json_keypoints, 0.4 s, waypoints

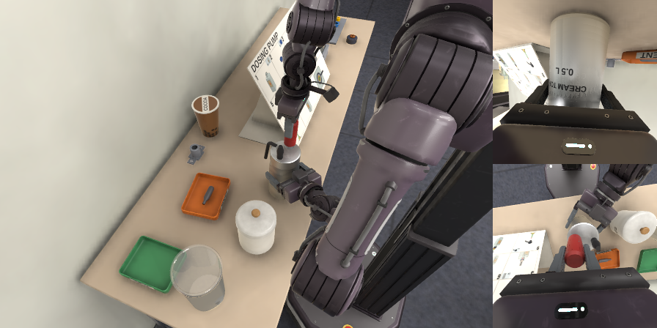R 317 25 262, 0 0 -100, -8 100 0, 33. L 324 43 97, 83 -49 -28, 51 86 0, 89. Base. Camera 105 589 853, 34 -53 -78, -87 -50 -4
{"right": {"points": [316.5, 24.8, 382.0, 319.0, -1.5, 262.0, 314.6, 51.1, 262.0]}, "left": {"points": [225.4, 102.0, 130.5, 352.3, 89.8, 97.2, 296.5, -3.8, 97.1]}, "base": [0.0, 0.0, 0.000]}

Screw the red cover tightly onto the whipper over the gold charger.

{"right": {"points": [316.8, 24.6, 378.9, 319.0, 3.2, 258.9, 315.3, 46.0, 258.9]}, "left": {"points": [225.3, 102.1, 130.1, 349.6, 85.5, 96.5, 298.8, 0.5, 96.6]}, "base": [-0.1, -0.1, 0.000]}
